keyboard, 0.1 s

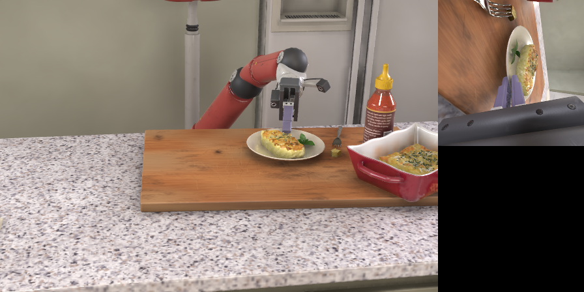R 170 580 1487, -12 51 -85, -7 -86 -50, 5. Camera 1539, 1 39 92, 100 -2 0

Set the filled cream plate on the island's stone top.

> a2 r6 x5
